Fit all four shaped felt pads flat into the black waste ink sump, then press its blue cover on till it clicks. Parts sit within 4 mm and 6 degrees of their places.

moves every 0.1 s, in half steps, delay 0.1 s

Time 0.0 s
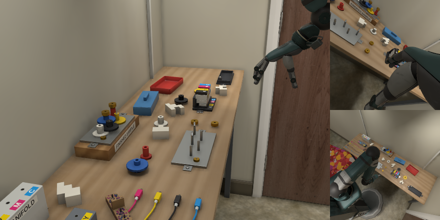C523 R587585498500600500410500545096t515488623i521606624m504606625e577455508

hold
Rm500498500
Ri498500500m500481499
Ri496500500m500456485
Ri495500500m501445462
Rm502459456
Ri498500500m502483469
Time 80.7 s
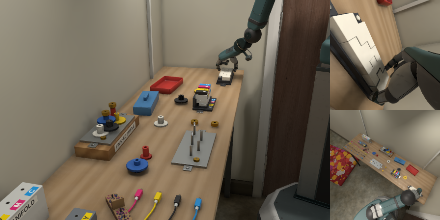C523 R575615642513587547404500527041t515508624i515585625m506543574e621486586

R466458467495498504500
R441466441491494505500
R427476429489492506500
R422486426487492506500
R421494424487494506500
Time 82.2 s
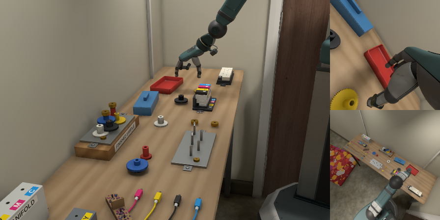C523 R519606588499598518401496514055t515499624i515595625m506543574e601488557

R421500422486500502500
R421500422488500502500
R421500422487500500500
R421502422487500500500
R421506424487500500500
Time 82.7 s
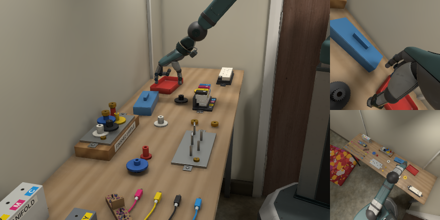C523 R497606567499600505401498514055t515499624i515595625m506543574e592498549

R424512425489502499500
R430520432490502501500
R453532452494502500500
R475538474496500501500
R491530490
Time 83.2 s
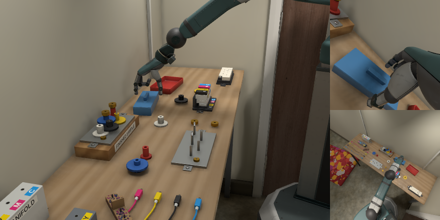C523 R480612550500600497401501515055t515499624i515595625m506543574e585516543

R497518497
R500508500
hold
hold
hold
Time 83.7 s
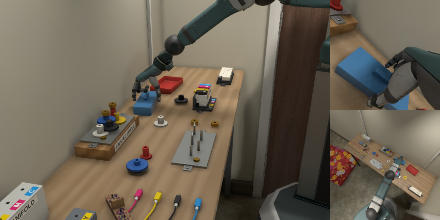C523 R480615549499600496401500515055t515499624i515595625m506543574e585518542

Rt500506500i500495500
hold
Rt500505500i500495500
Rt500505500i500495500
Rt500505500i500495500
Rt500505500i500495500
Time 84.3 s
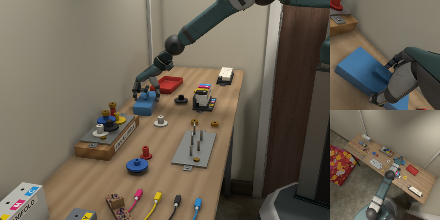C523 R480615549499600496401500515043t515507624i515587625m506543574e585518543

Rt500501500i500499500
Rt500505500i500495500m500500499
Rt501509500i501491500m500500497
Rt501511500i501489500
R499500498504496499500m500500497
R499500498510486499500t500511500i500488500m500500497
R501500496516476499500m500500497
R501502496521472500500m500500497
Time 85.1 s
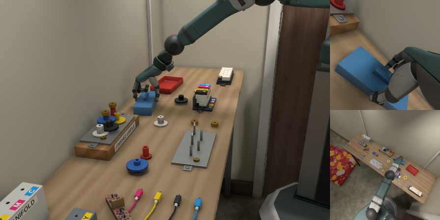C523 R480615549500600502400500508042t516508624i515586625m506543569e585518542

R501502496521472500500
R501502496521472500500m500500497
R501502496521472502500
R503502495522472504500i502489500m500500497
R503502495523472505500
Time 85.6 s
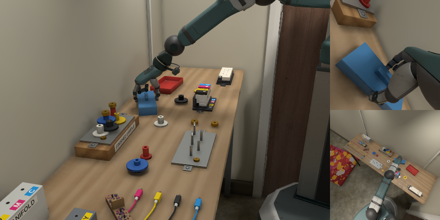C523 R480616549496598521402500481042t516508624i514586625m506543565e585517541

R503502495523472507500
R503504495523472507500t498512499m500501499
R503504495524474509500
R505504496523476512500
R505504496523476512500
